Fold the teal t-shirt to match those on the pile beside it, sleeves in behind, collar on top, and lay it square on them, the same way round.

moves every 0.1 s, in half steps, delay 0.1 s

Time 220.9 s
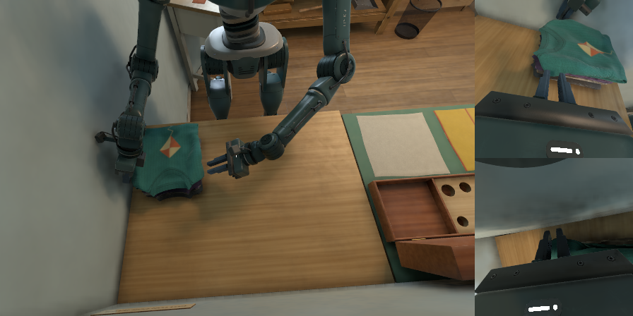C565 R403670314462585465490534593012e413640406 L470668321412547490489500599017e567624381

R498518500
R500518500
R508510503
R514502504
R516496504
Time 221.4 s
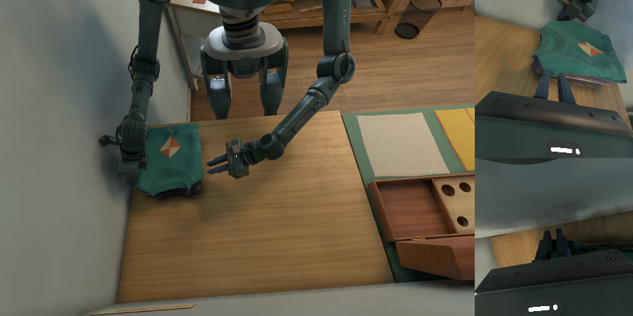C565 R404675314462585465490534593012e415641407 L470668321412547490489501599017e567624381

R516496504
R518494504
R518492504
R518490504
R520490504
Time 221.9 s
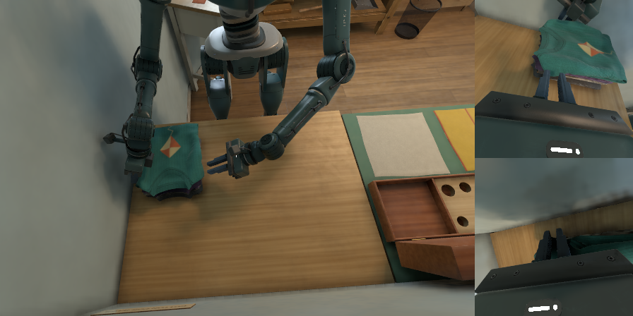C565 R408673315462585465490534593012e416641407 L470668321412547490489501599017e567624381

R520494504
R522496504
R521498506
R521498506
R523498507
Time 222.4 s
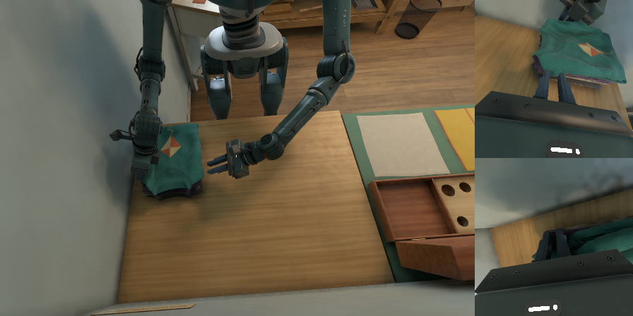C565 R414671316462585465490534593012e419642407 L470668321412547490489500599017e567624381

R523498507
R522500504
R522500504e504502498
R523498507
R519498506
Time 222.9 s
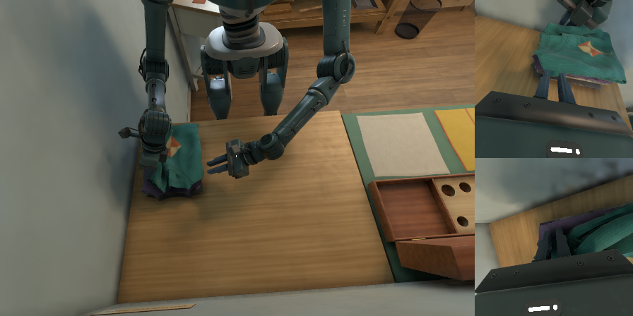C565 R420671318462585465490534593012e421643407 L470668321412547490489500599017e567624381

R514500504
hold
hold
hold
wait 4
R494498499
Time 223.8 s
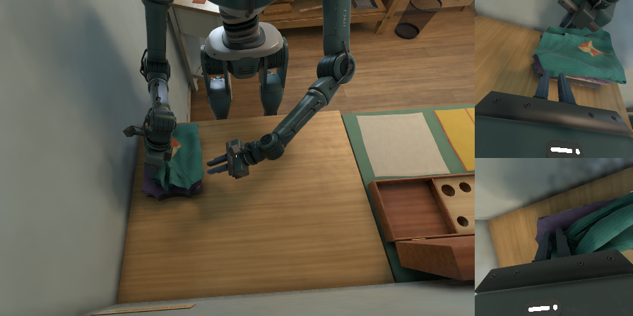C565 R423671319462585465490534593012e422644407 L470668321412547490489501599017e567624381

R488496497
R486494496
R486494496
R484496496
R482498496
